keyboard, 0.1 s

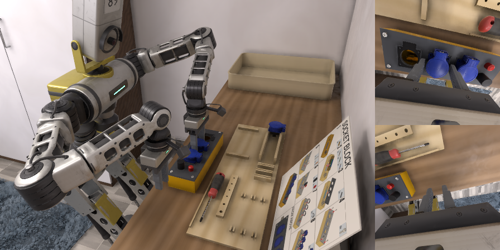R -93 575 663, 0 100 0, -40 0 -92, 24. L 16 631 927, 2 100 -1, -40 0 -92, 60. Base. Camera 707, -2 51 86, 100 4 0

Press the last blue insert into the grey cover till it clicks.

L> d8 r9 w4 x2
